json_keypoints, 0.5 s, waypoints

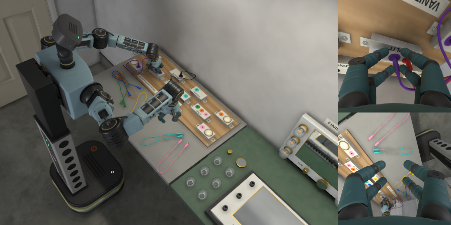R 309 -440 303, 5 12 -99, -92 40 0, 31, tips 19 -24 131, 19 24 131, -19 24 131, -19 -24 131. L 624 38 66, 29 18 -94, -35 93 7, 20, tips 19 18 131, 19 -18 131, -19 -5 127, -19 16 131. Base. Camera -333 -1087 1500, 44 44 -79, 77 -64 7
{"right": {"points": [303.0, -455.1, 422.2, 332.7, -450.3, 303.2, 285.7, -429.8, 303.3], "thumb": [18.5, -23.6, 130.7], "index": [18.6, 23.9, 131.0], "middle": [-18.6, 23.7, 130.9], "ring": [-18.6, -24.0, 130.6]}, "left": {"points": [589.1, 16.8, 178.6, 616.7, 57.0, 67.2, 630.5, 19.8, 64.3], "thumb": [18.5, 17.9, 131.1], "index": [18.6, -18.0, 131.2], "middle": [-18.6, -5.3, 127.5], "ring": [-18.6, 16.1, 131.0]}, "base": [0.0, 0.0, 0.000]}

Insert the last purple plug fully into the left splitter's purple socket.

{"right": {"points": [303.3, -455.3, 421.9, 333.0, -450.6, 302.9, 285.9, -430.0, 303.1], "thumb": [18.5, -23.6, 130.6], "index": [18.6, 24.4, 130.9], "middle": [-18.6, 24.0, 130.4], "ring": [-18.6, -24.1, 130.6]}, "left": {"points": [591.5, 14.7, 169.6, 617.0, 54.3, 57.4, 630.7, 17.1, 54.5], "thumb": [18.5, 17.7, 131.3], "index": [18.6, -18.4, 131.2], "middle": [-18.6, 8.2, 119.9], "ring": [-18.6, -1.6, 123.9]}}
